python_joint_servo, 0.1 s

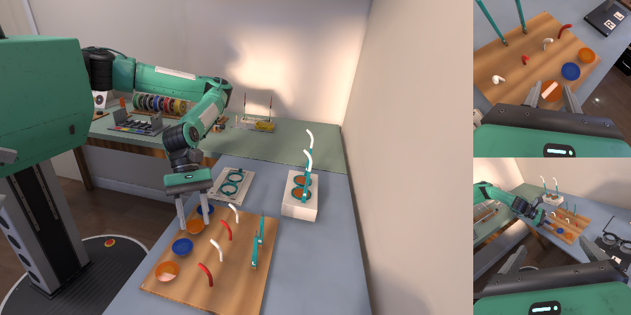R joints 29 49 3 141 -90 82 6, 434 -204 266, 44 73 -53, 84 -55 -5, 110. L joints 73 40 -89 118 -131 55 42, 568 41 34, 45 -46 -77, -70 -71 1, 45. Torso joints 548. Base. Camera 839 -321 456, -37 80 -48, 90 43 2
right.servo_j([0.510, 0.858, 0.055, 2.462, -1.564, 1.439, 0.104])
right.gripper.move(0.110)
left.servo_j([1.280, 0.705, -1.553, 2.061, -2.290, 0.956, 0.734])
left.gripper.move(0.045)
torso.move(0.548)
base.move(0.000, 0.000, 0.000)

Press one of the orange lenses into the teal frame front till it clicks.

right.servo_j([0.511, 0.858, 0.054, 2.463, -1.565, 1.439, 0.105])
left.servo_j([1.305, 0.735, -1.534, 2.085, -2.246, 0.963, 0.710])
left.gripper.move(0.041)
